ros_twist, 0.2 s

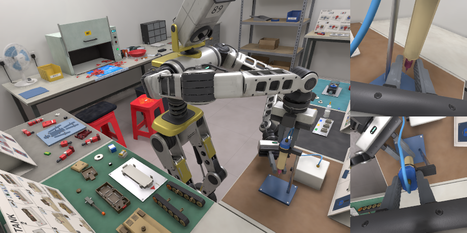R 494 -90 222, 0 0 -100, 100 0 0, 27. L 491 -86 90, 52 -84 -18, -85 -53 0, 21. Base. Camera 616 -723 669, -60 62 -51, 75 66 -8

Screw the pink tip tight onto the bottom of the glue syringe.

right_twist: {linear: {x: 0.000, y: 0.000, z: 0.000}, angular: {x: 0.00, y: 0.00, z: 0.00}}
right_gripper: {position: 0.000}
left_twist: {linear: {x: 0.003, y: 0.005, z: -0.003}, angular: {x: 0.00, y: -0.01, z: -0.06}}
left_gripper: {position: 0.000}
cmd_vel: {linear: {x: 0.000, y: 0.000}, angular: {z: 0.00}}
